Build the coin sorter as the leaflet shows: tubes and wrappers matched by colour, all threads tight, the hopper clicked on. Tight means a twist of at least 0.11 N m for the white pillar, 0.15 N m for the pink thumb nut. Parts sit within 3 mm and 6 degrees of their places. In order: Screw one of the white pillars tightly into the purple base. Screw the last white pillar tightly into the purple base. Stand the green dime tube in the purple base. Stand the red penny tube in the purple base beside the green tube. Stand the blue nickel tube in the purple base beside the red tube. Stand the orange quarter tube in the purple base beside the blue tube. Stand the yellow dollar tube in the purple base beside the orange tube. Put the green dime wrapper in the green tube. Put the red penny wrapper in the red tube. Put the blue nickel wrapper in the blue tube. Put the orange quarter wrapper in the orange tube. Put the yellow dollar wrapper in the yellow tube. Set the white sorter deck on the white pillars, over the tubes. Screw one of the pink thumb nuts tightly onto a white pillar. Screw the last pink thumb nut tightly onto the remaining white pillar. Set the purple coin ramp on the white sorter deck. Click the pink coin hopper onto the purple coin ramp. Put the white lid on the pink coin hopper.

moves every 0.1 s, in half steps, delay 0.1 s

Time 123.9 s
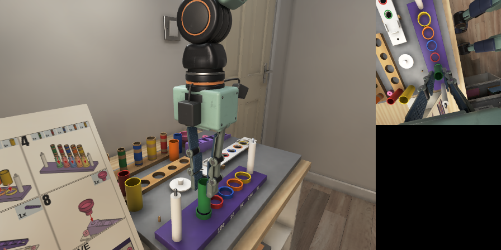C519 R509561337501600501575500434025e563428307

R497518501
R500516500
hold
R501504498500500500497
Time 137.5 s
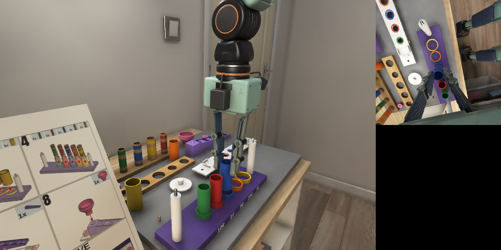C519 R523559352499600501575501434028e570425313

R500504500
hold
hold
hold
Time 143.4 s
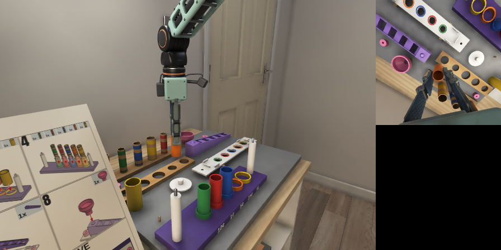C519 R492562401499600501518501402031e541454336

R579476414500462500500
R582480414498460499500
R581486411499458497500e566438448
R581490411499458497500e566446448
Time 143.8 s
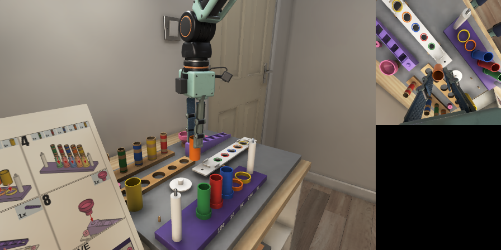C519 R508557383498600501543502410031e555437326

R580496413499460497500
R574504423499462497500
R555514442499470497500
R534520462498478499500
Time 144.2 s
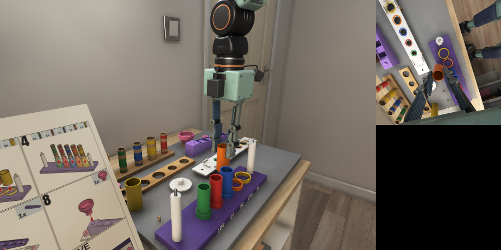C519 R525556365499600501568502427031e569426316

R516520484497488498500
R505516496
R501510498
R500504500
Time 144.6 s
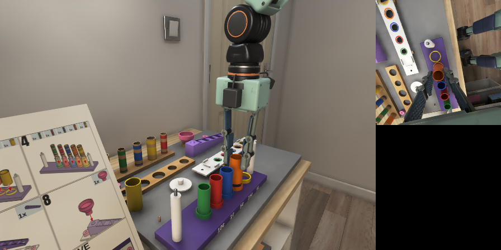C519 R530560360499600500575501434031e571426315

hold
hold
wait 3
R499506502
R497512501
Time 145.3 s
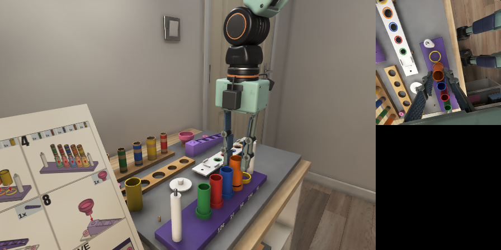C519 R530561360500600500575500434031e571426316

R497516501
R500514500502500501500
R500510500
hold
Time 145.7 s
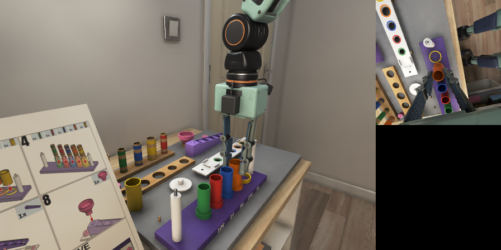C519 R530564360500600500575501434031e569427317

hold
R500504500500500500510
hold
hold
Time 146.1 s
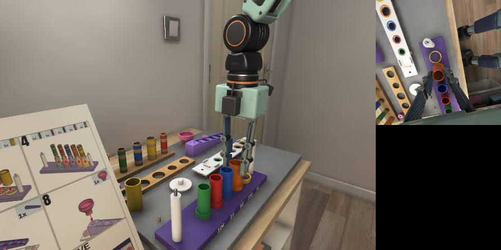C519 R530564360499600501575501434034e569427317

R500500500
R500488500
R500472500
R488458497
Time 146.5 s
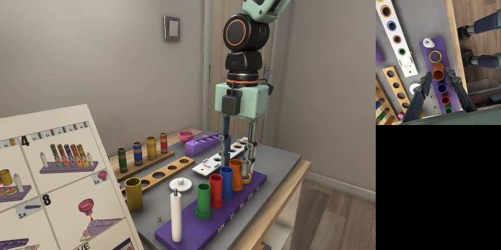C519 R530562360499600501575501434041e569427317

R467450492
R435456484498498499507
R399472477498496499500
R378488474501494498500
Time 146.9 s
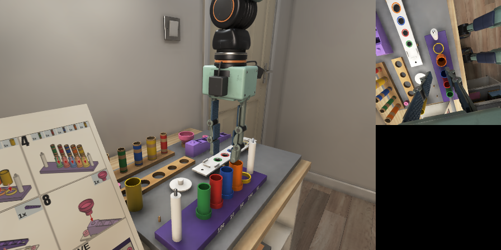C519 R520553358499600500576501435041e571425314

R373500471
R373508471499496502500e420540497
R373516471499494502500
R384520473
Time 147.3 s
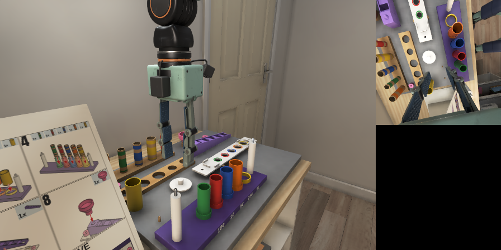C519 R492553352501600500578500437048e556432313

R399522477501496503500
R426522484501496503500
R458520492
R480514498
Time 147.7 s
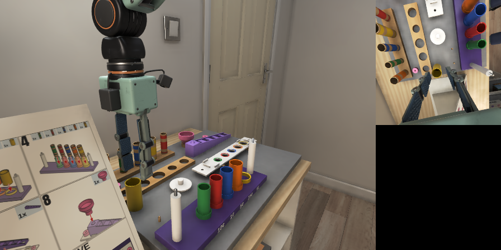C519 R473558347501600501580500440048e542443313

hold
hold
hold
R500500500
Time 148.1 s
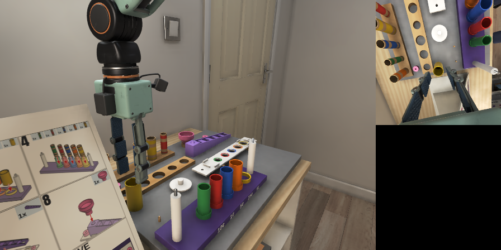C519 R471559347500600501580500440048e540444314

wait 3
R500510500500498500500
R500520500
R500532500
R498536499
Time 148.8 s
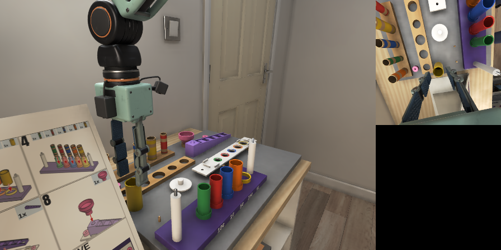C519 R471561347500600501580501441048e539445314

R498530499
R500520500500500500483
hold
hold
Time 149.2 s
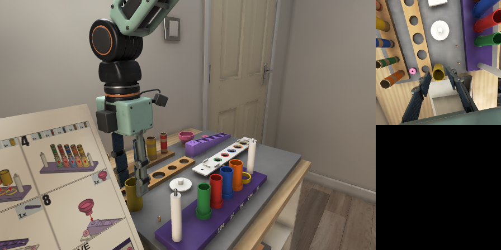C519 R471567347500600501580500441048e537448315

hold
hold
hold
R500484500500500500497
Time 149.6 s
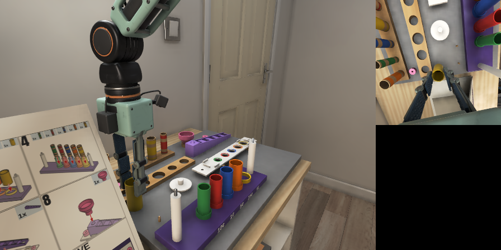C519 R471568347500600501580501441034e537448315

R504468500
R520456505500504500500
R541454513500510500500
R569448525500514500500
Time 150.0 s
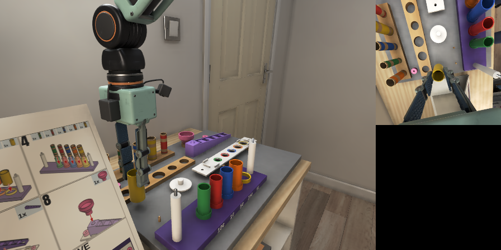C519 R474561348500600501579501439034e540444314

R594444533500518500500
R610444535498518499500e580444491
R610446535498516499500e579452489
R610450535499516497500
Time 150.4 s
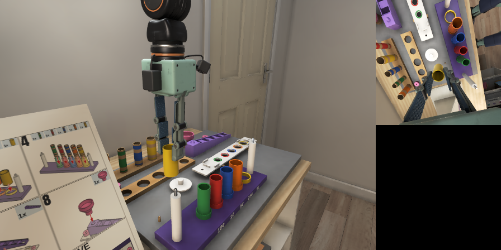C519 R495549355499600501571501430034e555433313

R613452537499518497500
R615460538499518497500
R615470538501518498500
R603494534501520498500
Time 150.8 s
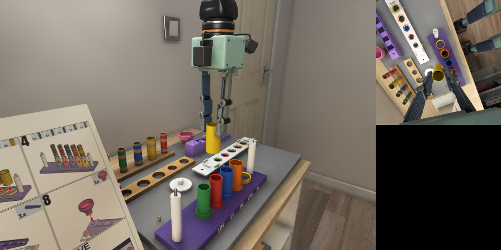C519 R519539362499600500561501421034e573424311

R589520530499520497500
R558560520499516497500
R532588512499512497500
R513584505
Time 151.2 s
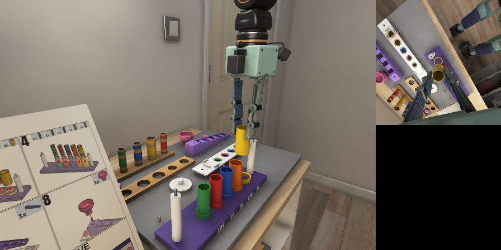C519 R535547367499600500550500413034e580422312

R503564502500502500500
R500542500
R500526500
R500510500
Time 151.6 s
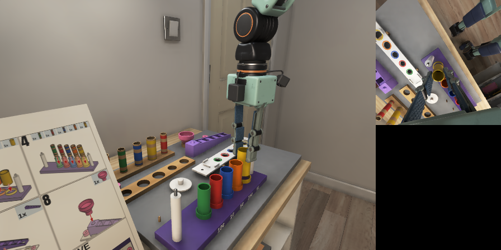C519 R537560368500600500548500413034e572426317

R500502500
hold
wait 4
R500506500
R502512501
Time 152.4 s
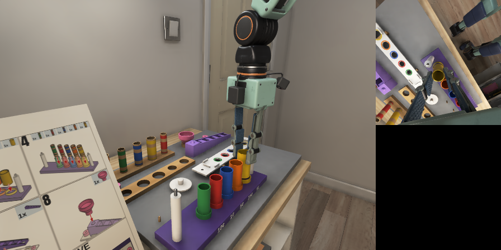C519 R537560368500600500549500413034e571426318

R502518501
R500516500
R500510500
hold
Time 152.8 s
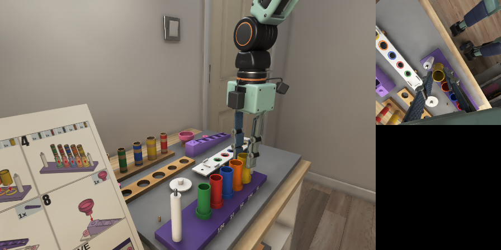C519 R537563368500600500549500413034e569427319

hold
R500502500500500500509
hold
hold
